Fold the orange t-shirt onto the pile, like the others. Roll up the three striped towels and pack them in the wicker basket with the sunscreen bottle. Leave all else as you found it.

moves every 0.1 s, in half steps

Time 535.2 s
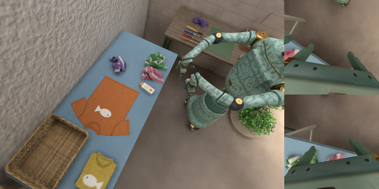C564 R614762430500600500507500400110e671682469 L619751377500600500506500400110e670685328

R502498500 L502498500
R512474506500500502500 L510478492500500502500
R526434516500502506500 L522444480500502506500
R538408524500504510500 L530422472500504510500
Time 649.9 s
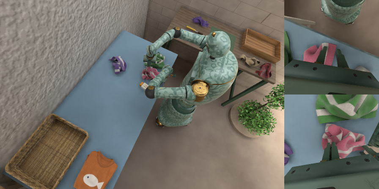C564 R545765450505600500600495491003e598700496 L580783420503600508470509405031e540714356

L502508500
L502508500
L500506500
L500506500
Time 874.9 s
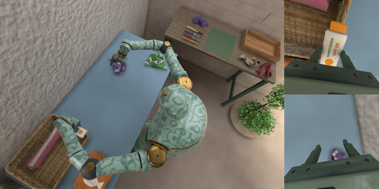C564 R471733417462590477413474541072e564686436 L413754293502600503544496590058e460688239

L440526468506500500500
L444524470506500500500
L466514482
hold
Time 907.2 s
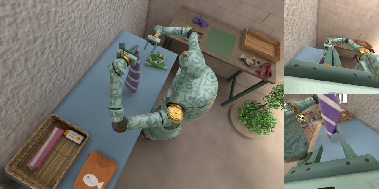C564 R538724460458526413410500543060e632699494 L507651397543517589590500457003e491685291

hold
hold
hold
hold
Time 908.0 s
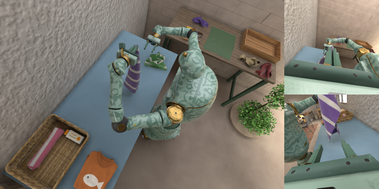C564 R538724460458526413410500543060e632699494 L507651397543517589590500457003e491685291

hold
hold
hold
hold
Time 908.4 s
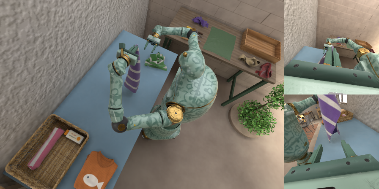C564 R538724460458526413410500543060e632699494 L507651397543517589590500457003e491685291

hold
hold
hold
hold
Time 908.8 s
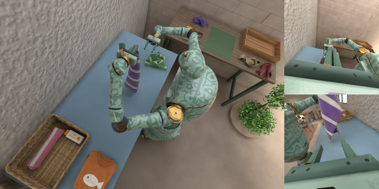C564 R538724460458526413410500543060e632699494 L507651397543517589590500457003e491685291

hold
hold
hold
hold
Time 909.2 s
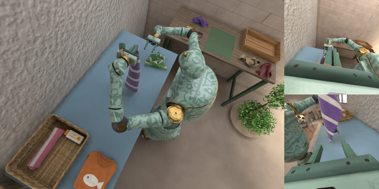C564 R538724460458526413410500543060e632699494 L507651397543517589590500457003e491685291

hold
hold
hold
hold
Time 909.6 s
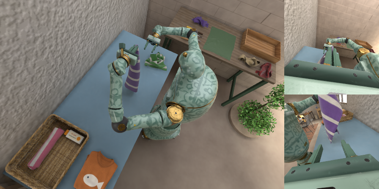C564 R538724460458526413410500543060e632699494 L507651397543517589590500457003e491685291

hold
hold
hold
hold
R500500500484510468500
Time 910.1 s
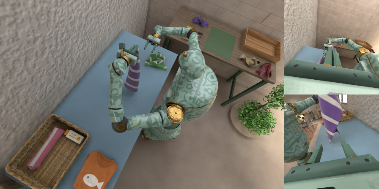C564 R538724460458526413410504544060e632699494 L507651397543517589590500457003e491685291

R500500498468520436497
R502498498462524424500
R502498500462524424500
R502498500464522424500
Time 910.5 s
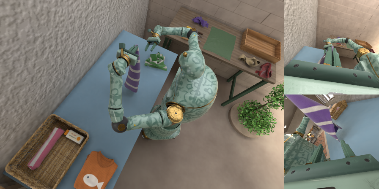C564 R538724460458526413434557549057e632699494 L507651397543517589590500457003e491685291

R500498500464522424497e494488502
R500500500464524424500
R502498498464524424500
R502500498462522424500
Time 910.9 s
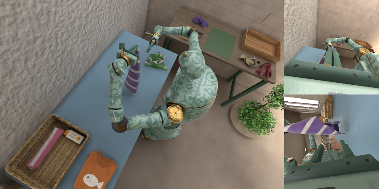C564 R538723460458526413495595531054e632697494 L507651397543517589590500457003e491685291

R500498500462522424497
R500498500464524424500
R502500500464524424500 L502500498
R502500500462522424500
